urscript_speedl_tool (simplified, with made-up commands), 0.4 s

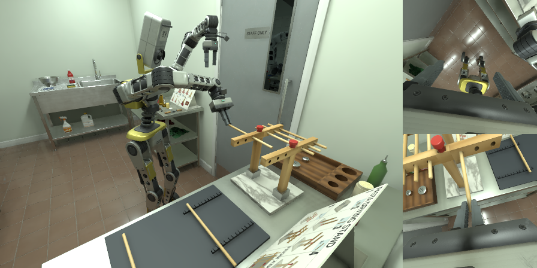R 133 347 846, 34 76 -56, -86 0 -52, 9. L 54 101 1134, 0 100 0, -40 0 -92, 110. Base. Camera 602, 0 44 90, 100 0 0

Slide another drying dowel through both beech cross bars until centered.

right: speedl(in_tool([0.073, 0.000, 0.064, 0.00, 0.00, 0.00]), a=5)
right: rq_move(255)
left: speedl(in_tool([0.000, 0.000, 0.000, 0.00, 0.00, 0.00]), a=5)
left: rq_move(0)
set_base([0.000, 0.000, 0.000])
